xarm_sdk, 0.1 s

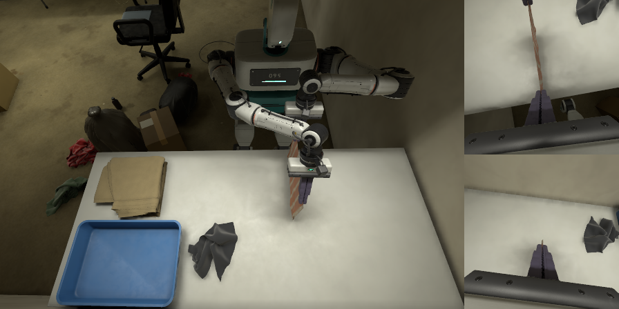R 639 82 1035, 46 -1 -89, -2 -100 0, 2. L 379 87 1035, 20 -1 -98, -2 -100 0, 2. Base. Camera 911 -115 1869, -48 -6 -88, -3 100 -5
right.set_servo_cartesian([638.7, 82.4, 1035.1, 179.9, -27.5, -1.0])
right.set_gripper_position(15)
left.set_servo_cartesian([379.1, 87.4, 1035.4, 179.9, -11.7, -1.3])
left.set_gripper_position(15)
base.move(0.0, 0.0, 0.0)

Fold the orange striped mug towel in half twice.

right.set_servo_cartesian([638.8, 82.4, 1034.8, 179.9, -27.6, -1.0])
right.set_gripper_position(10)
left.set_servo_cartesian([379.0, 87.4, 1035.2, 179.9, -11.6, -1.3])
left.set_gripper_position(6)
